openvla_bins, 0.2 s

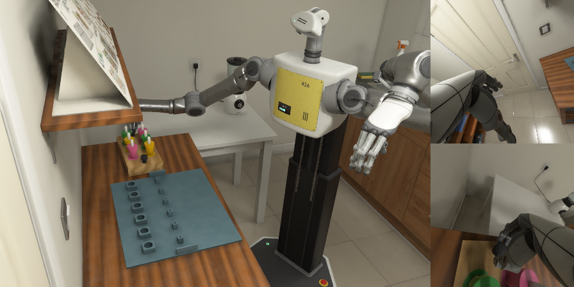R -448 -74 2039, -5 96 28, 14 -27 95, 31, tips 15 26 134, 26 74 136, 7 73 135, -11 46 61. L 374 32 922, -2 87 50, 73 -33 60, 104, tips 9 10 133, 25 -112 135, 7 -113 135, -11 -113 131. Base. Camera 1901, 2 -87 -49

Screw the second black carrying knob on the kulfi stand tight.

128 128 128 129 63 91 88 128 126 128 128 131 128 128 130 128 128 128 128 128 128 128 128 128 128 255 128 128 128 128 128 128 128 128 128 128 128 128 128 128 128
